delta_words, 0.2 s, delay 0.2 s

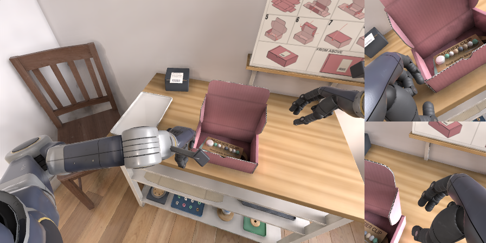R 318 340 351, -47 87 15, 31 0 95, 31, tips 15 24 125, 24 70 125, 7 70 126, -10 40 66, -21 39 60. L 19 453 298, 19 98 4, -36 11 -93, 18, tips 17 -24 106, 17 -70 108, 6 -43 74, -10 -40 65, -22 -39 59. Base. Head 12 46. Camera 1336, 0 72 69, 100 0 0

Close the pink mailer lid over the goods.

R down 1 open 1t500500500i500500500m500500500l499500500 L left 20 down 16 near 4 tipnear 4 ccw 2 tipright 16 open 1t500500500i500500500m500500500r500500500l500500500 B500500500
